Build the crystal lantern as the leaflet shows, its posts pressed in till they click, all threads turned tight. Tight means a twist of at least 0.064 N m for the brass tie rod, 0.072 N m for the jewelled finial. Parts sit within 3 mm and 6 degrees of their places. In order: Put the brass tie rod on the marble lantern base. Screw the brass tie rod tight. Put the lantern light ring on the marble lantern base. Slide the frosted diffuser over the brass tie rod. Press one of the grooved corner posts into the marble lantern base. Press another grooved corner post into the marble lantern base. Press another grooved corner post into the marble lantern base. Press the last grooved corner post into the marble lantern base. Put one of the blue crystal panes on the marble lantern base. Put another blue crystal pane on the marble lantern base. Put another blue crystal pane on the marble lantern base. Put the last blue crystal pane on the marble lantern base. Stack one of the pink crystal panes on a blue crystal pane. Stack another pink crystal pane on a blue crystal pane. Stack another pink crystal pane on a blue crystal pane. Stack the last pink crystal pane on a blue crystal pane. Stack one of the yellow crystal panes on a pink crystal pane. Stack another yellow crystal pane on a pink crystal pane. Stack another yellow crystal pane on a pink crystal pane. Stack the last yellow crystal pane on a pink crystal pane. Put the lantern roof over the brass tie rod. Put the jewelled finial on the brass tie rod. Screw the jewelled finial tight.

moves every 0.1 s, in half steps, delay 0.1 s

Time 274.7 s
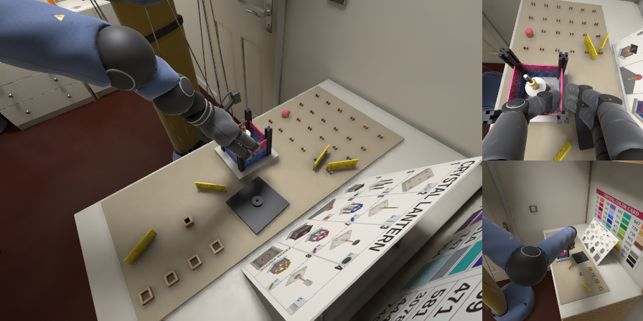C552 R497618354548585523551494414008t500484676i515515678m485515678e354505340

R497440501e489474500
R493450495t500497500i500502500m500502500e491480501
R477466482499496502500e476484506
R459484468499492502500m500502500e471488508
R440502450497490501500e463488511
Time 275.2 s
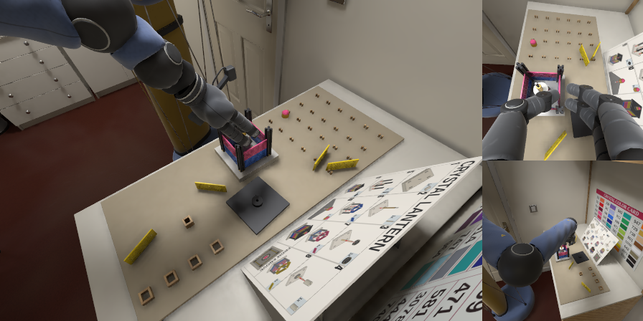C552 R495604353548585523552494415011t500482676i515516678m485516678e350500341

R425514435497488503500
R416522430497486503500
R416524430497486503500
R416526430496486505500
R416526430496486505500
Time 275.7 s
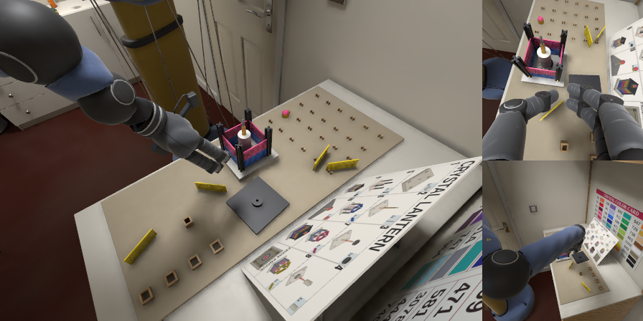C552 R475608336543586526561493421013t500481676i515517678m485517678e339497345

R416526430497486503500
R416526430497488503500
R415526427496488505500e498498499
R417526428497486503500e506496496
R416524430497486503500
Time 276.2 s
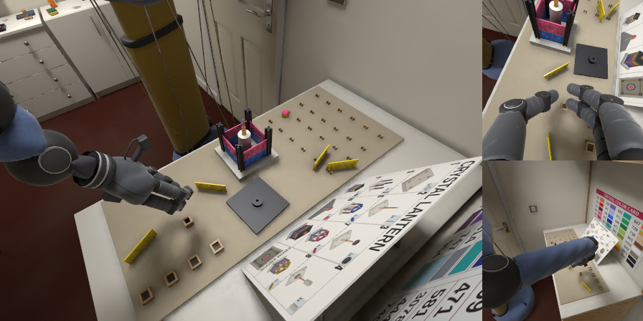C552 R452616317538588529571493430013t500481676i515517678m485517678e334496347

R418526431497486503500
R420528436496486505500
R431526442497488503500
R445526454499492504500
R459528468499494504500
